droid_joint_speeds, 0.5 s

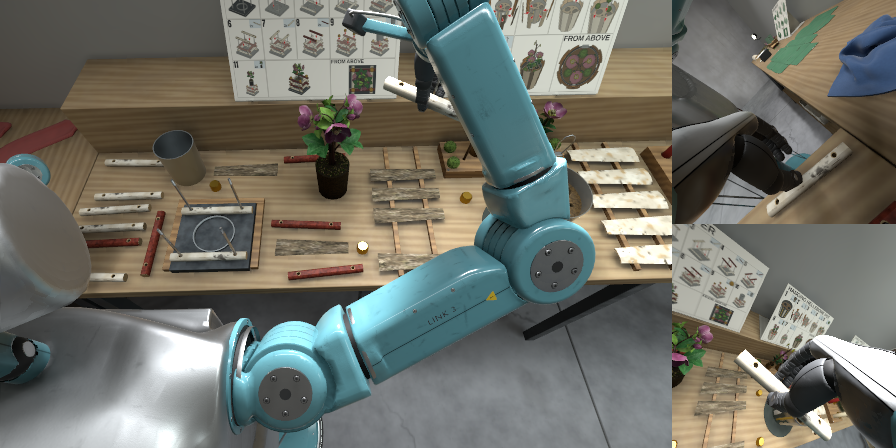R joints 129 69 -74 102 73 -115 54, 433 -441 435, 3 -2 -100, 82 -57 4, 16, tips 16 29 124, 21 60 126, 5 61 126. L joints 90 58 -99 106 112 -104 -132, 330 310 76, -4 -1 -100, 100 -3 -4, 27, tips 15 -26 125, 21 -68 125, 4 -68 125. Torso joints 317. Base. Camera 2 -293 787, 51 -1 -86, -2 -100 -1

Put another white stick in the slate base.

[0.02, -0.18, 0.09, 0.14, 0.70, 0.46, -0.57, 0.99, 0.000, 0.000, 0.000, 0.000, 0.000, 0.000, 0.000, 0.000, 0.000, -0.02, 0.02, -0.01, -0.01, -0.03, 0.01, -0.03, 0.72, 0.000, 0.000, 0.000, 0.000, 0.000, 0.000, 0.000, 0.000, 0.000, 0.000, 0.000, 0.000, 0.000]
